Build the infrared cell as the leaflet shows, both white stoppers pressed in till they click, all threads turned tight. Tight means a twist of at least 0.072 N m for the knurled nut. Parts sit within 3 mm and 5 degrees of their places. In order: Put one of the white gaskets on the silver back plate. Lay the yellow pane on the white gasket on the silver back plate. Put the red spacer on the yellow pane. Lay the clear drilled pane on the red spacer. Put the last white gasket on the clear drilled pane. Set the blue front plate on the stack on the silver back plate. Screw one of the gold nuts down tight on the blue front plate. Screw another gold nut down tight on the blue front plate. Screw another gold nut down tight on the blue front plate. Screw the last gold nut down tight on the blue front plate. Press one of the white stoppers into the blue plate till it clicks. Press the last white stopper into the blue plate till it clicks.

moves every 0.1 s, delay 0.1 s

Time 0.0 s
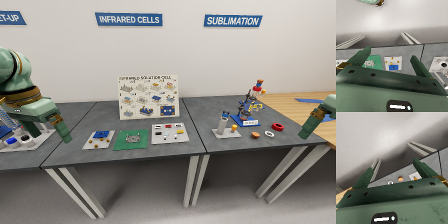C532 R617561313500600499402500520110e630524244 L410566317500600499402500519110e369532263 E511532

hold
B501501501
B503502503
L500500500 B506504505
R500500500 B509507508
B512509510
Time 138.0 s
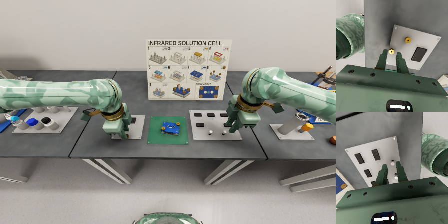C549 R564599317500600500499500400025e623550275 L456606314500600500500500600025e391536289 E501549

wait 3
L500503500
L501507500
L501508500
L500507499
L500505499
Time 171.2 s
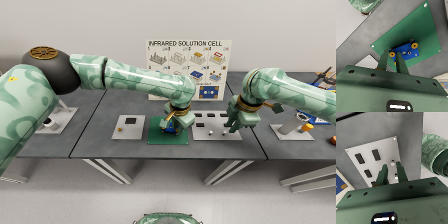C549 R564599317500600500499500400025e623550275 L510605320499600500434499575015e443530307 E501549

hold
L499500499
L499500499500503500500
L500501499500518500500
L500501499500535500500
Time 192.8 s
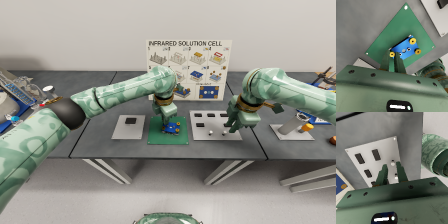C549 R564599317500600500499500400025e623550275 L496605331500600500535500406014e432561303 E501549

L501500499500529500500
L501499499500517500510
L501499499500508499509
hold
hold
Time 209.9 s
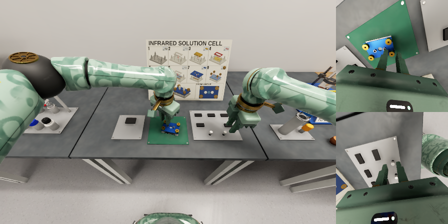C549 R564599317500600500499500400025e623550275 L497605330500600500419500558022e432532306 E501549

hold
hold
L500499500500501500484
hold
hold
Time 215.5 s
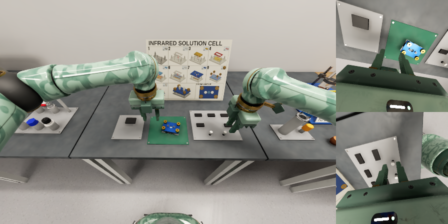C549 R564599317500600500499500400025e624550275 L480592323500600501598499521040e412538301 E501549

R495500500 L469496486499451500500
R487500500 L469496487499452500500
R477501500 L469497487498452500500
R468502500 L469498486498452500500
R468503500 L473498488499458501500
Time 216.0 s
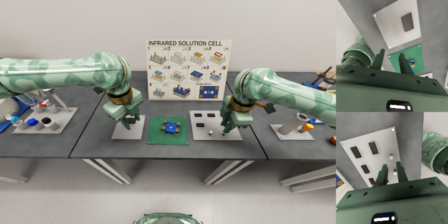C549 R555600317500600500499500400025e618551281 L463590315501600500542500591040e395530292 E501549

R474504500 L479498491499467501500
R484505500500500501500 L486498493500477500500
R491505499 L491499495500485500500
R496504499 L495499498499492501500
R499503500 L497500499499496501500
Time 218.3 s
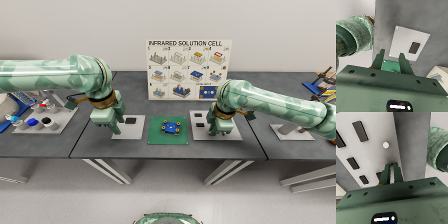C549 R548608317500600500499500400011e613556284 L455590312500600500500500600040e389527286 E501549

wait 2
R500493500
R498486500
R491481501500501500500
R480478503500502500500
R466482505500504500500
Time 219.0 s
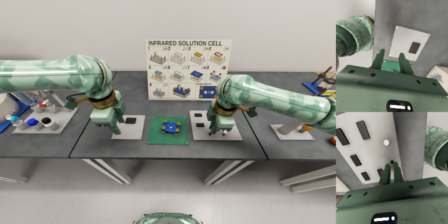C549 R545602317500600500498500400011e610551288 L455590312500600500500500600040e389527286 E501549

R454489507500506500500
R449494508500506501500e457497526
R449496508500506501500e456499522
R449498507500506501500e454499519
R451500507501506501500e455500515
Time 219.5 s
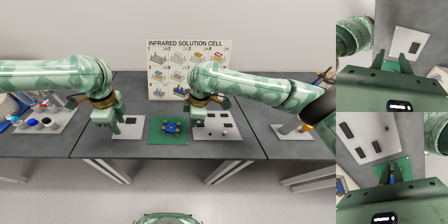C549 R520597322501600499487499401011e587548301 L455590312500600500500500600040e389527286 E501549

R459503506501505501500
R469505505501503501500
R481506503500502501500
R491506501
R497505500
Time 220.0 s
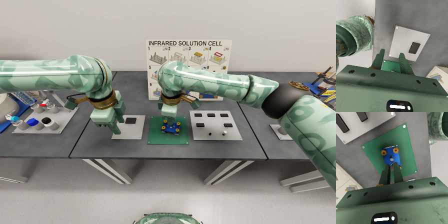C549 R503599324500600500480500402011e573549304 L455590312500600500500500600040e389527286 E501549

hold
hold
R500500500
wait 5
R500500499
R500502499
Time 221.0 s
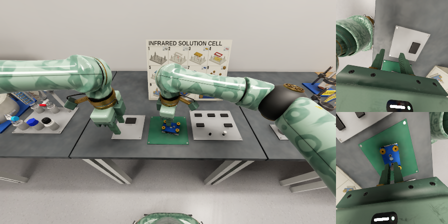C549 R502601324500600500481500402011e573550304 L455590312500600500500500600040e389527286 E501549

R500504499
R500504499
R500504499
R500504499
R500503500
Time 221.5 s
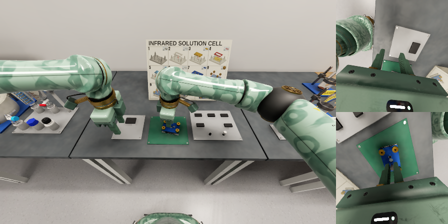C549 R502603324500600500481500402011e573552304 L455590312500600500500500600040e389527286 E501549

R500503499
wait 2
R500502499
R500503499
R500504499
R500506499
R500508499
R500510499
R500510499
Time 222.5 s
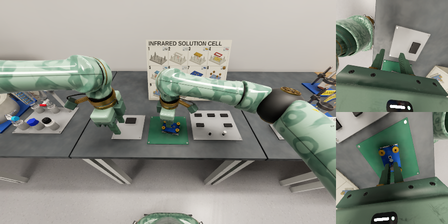C548 R502604325499600500481500402011e573552304 L455590312500600500500500600040e389527287 E501549

R500511499
R500512499
R500513499
R501514499
R501514499
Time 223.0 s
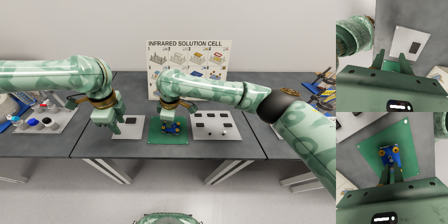C548 R502604325499600501481500402011e573553304 L455590312500600500500500600040e389527287 E501549

R501514499
R501516499
R500501501500500500500
R500500500499500499500
hold
hold
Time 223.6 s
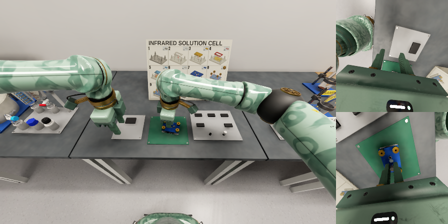C549 R502604324500600500481500402011e573552303 L455590312500600500500500600040e389526286 E501549

hold
R500501499500500500500
R501500498
R501499498
R500498499
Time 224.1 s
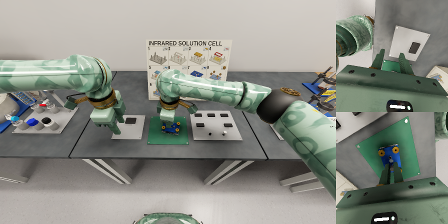C549 R502604324499600500480500402011e573552304 L455590312500600500500500600040e389527286 E501549

R500498499
hold
hold
R500498500
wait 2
R500500499
R500501499500500499510
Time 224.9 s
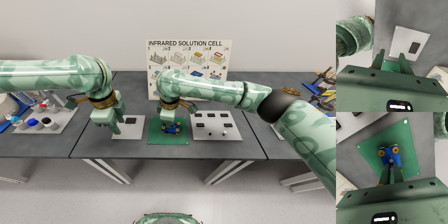C549 R502604324499600500480500402011e573552304 L455590312500600500500500600040e389527286 E501549

hold
hold
hold
R500499500
R500493499
R502487499
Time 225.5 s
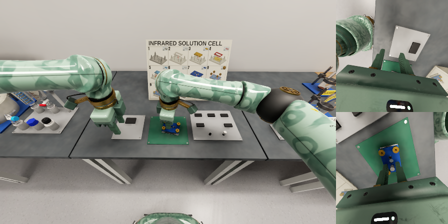C549 R502603324500600500480500402021e572551304 L455590312500600500500500600040e389527286 E501549

R514486498500499500500
R528489496500498500503
R540493495500496500500
R548496494500495500500
R551499493500495500500
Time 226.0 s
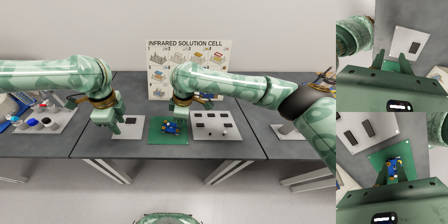C549 R519598322500600500486500401024e589548301 L455590312500600500500500600040e389527286 E501549

R552500493500496499500e545505478
R552501493500496499500
R552501493500495499500
R552502493499495499500
R551504493499495499500
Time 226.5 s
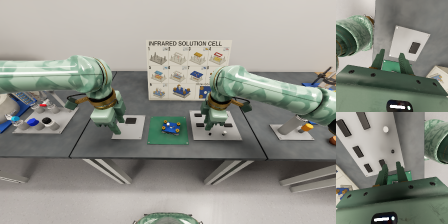C549 R547599319500600500494500400024e612550286 L455590312500600500500500600040e389527286 E501549

R542505494500496499500
R531505496500498499500
R519506497
R509506498500499500500
R504505499
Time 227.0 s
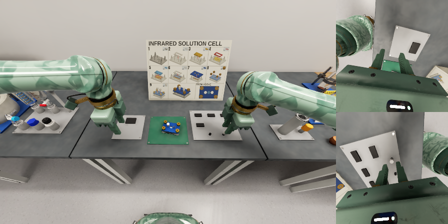C549 R562602317500600500499500400024e622551276 L455590312500600500500500600040e389527286 E501549

hold
R500501500
hold
hold
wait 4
R498502499
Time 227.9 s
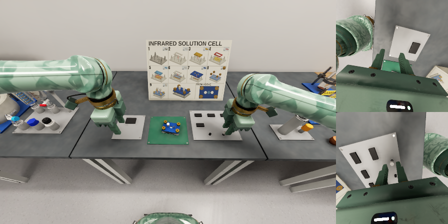C549 R562603317500600500499500400024e622551276 L455590312500600500500500600040e389527286 E501549

R497506499
R498510499
R499511499
R500508500
hold
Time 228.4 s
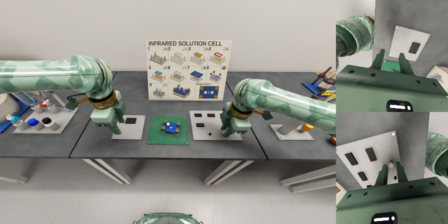C549 R561608317500600500499500400024e622554276 L455590312500600500500500600040e389527286 E501549

hold
R499500499500500500476
hold
hold
hold
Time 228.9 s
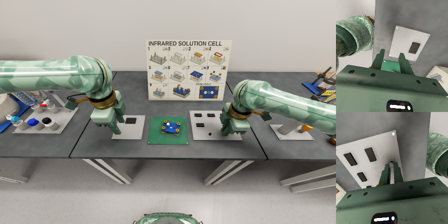C549 R561608317500600500499500400011e622554276 L455590312500600500500500600040e389527286 E501549

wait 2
R500493499
R499486500
R491481501500501500500
R481479502500502500500
R468483504500503500500
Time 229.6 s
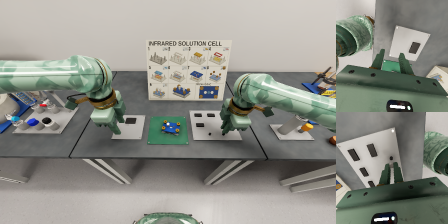C549 R557601317500600500498500400011e619550280 L455590312500600500500500600040e389527287 E501549

R457489505500505500500
R452493506500505500500
R451496506500505501500e463500528
R452497505500505501500e462502525
R452498505500505501500
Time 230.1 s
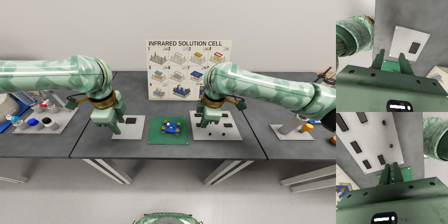C549 R532597320501600499488500401011e600548296 L455590312500600500500500600040e389527286 E501549

R452500505501505501500
R453501505501505501500
R461503504500504501500
R471504503500503501500
R483505502
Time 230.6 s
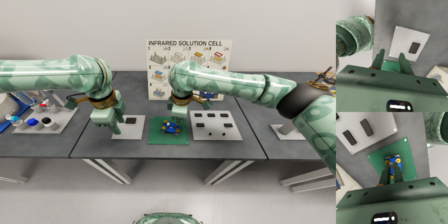C549 R509598323500600500480500402011e579547303 L455590312500600500500500600040e389527286 E501549

R492506501501501500500
R497505500
hold
hold
R500500500
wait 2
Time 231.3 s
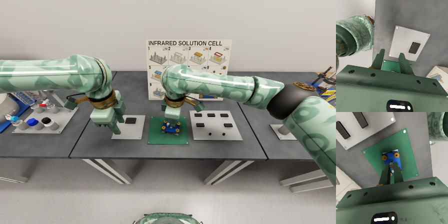C549 R507600323500600500479501402011e577549304 L455590312500600500500500600040e389527286 E501549

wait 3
R501500499
R501502499
R501504499
R501505499
R500504499
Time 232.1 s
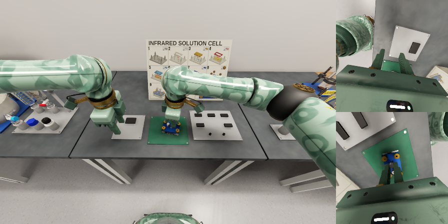C549 R507602323500600500479501402011e578550303 L455590312500600500500500600040e389527286 E501549

R500504499
R500503499
R500502500
R500502500
hold
R500500500
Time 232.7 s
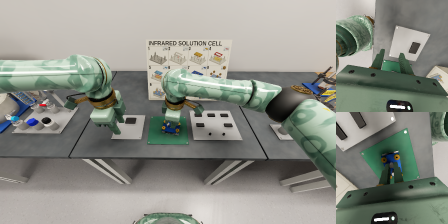C549 R507603323500600500479500402011e577551303 L455590312500600500500500600040e389527286 E501549

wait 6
R500501500
R500503500
R500505499
R501507499
R501508499
R501510499499500500500
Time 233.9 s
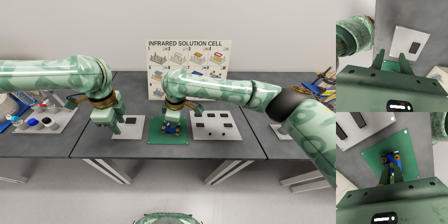C548 R507603324500600501479501402011e578551304 L455590312500600500500500600040e389527287 E501549

R501511499
R501512499
R501513499
R501513499
R501514499
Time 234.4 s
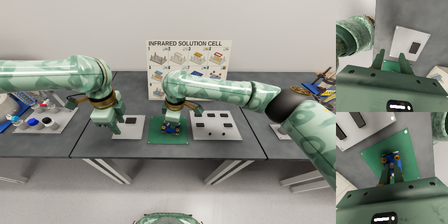C548 R507604324500600501479501402011e577552304 L455590312500600500500500600040e389527287 E501549

R501514499
R500500500500500500500 L500500501
hold
hold
R501500499500500500500
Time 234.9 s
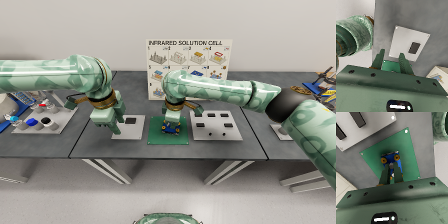C549 R507604323500600501479501402011e577551303 L455590312500600500500500600040e389527286 E501549

hold
hold
R500499499
R500498499
R500497499
hold
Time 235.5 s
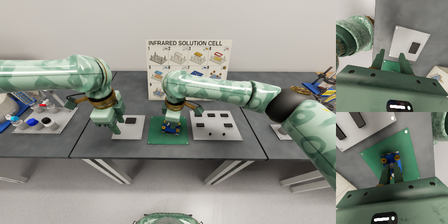C549 R507604323500600500479500402011e577551303 L455590312500600500500500600040e389527286 E501549

R500498499
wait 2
R500500500
R500501500500500500510
hold
R500500499
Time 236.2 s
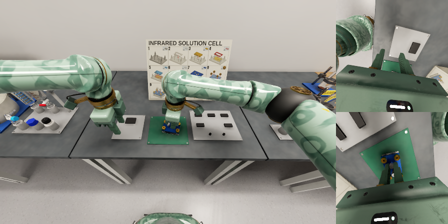C549 R507604323500600500479500402021e577551303 L455590312500600500500500600040e389527286 E501549

hold
R500499499
R500493499
R501486499
R507479498500499500500
R516475495500498500520
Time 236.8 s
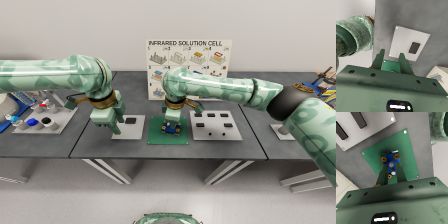C549 R508600323500600500479500402021e579547304 L455590312500600500500500600040e389527286 E501549

R529478491500497500500
R541485488500495500500
R547490486500493500500
R548493486499493500500e544501479
R548495486499494499500
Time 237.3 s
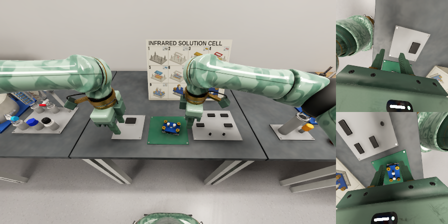C549 R527591318499600501488501401041e600543296 L455590312500600500500500600040e389527286 E501549

R548497486500494499500
R539498488500495499500
R530499490499496499500
R520499494499497499500
R513499496500498499500
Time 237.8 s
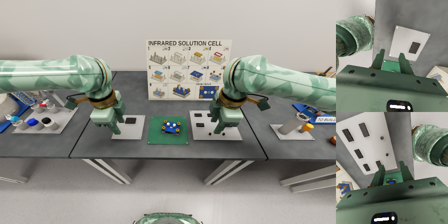C549 R548590312500600500498500400041e616542284 L455590312500600500500500600040e389527286 E501549

R507500497
R503500499
hold
hold
hold
